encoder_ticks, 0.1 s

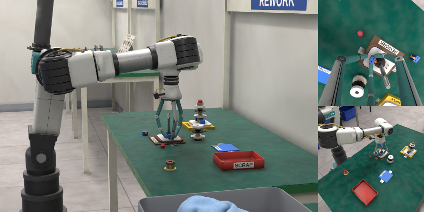R joints 106 4 -104 80 -79 78 165, 510 150 30, 0 0 -100, 2 100 0, 24, tips 0 -18 201, 16 9 201, -17 9 200. Torso joints 249. Camera -47 -1779 533, 25 95 -19, 97 -26 0
3258,2091,866,2958,1147,2939,3927,24,0,-18,201,16,9,201,-17,9,200,249

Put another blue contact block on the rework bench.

3258,2091,866,2958,1147,2939,3927,7,0,-16,201,12,7,200,-14,8,200,249
